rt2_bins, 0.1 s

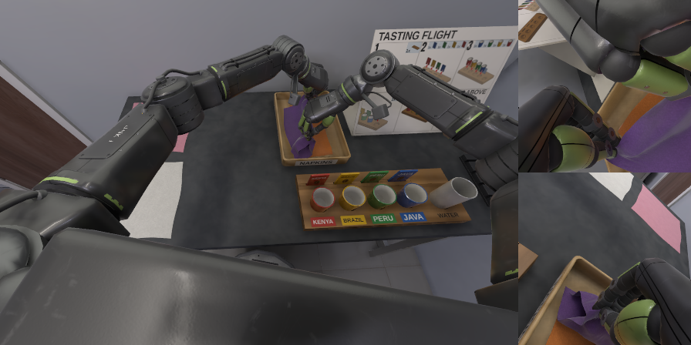R 503 -80 79, 1 -1 -100, -21 98 -1, 0, tips 14 55 118, 21 58 126, 3 57 125, -13 53 122, -28 54 109. L 671 -57 86, 44 10 -89, -21 98 0, 0, tips 14 -44 125, 24 -50 125, 4 -50 127, -13 -47 121, -28 -49 109. Base. Head 10 60. Camera 91 11 538, 49 9 -87, 17 -98 0

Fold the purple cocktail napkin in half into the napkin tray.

0 128 126 126 128 128 128 255 128 128 128 128 128 128 128 128 128 128 128 128 128 128 128 129 126 126 128 128 128 254 128 128 128 128 128 128 128 128 128 128 128 128 128 128 128 128 128 128 128 128
